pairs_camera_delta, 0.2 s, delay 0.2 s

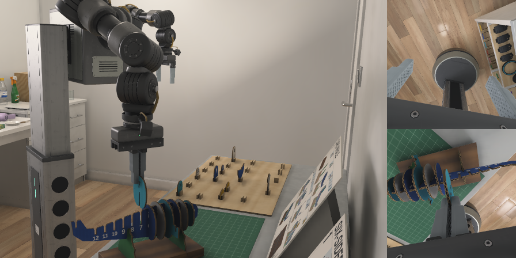R -129 113 990, -2 98 20, -84 9 -54, 3. L -136 -236 2061, -3 98 20, 59 18 -79, 110. Base. Camera 515, 3 -98 -20

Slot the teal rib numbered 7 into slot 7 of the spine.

R: position x=+0 y=+12 z=+2 grip=-3 | L: position x=+0 y=+0 z=+0 | base forward=+0 left=+0 turn_left=+0.0
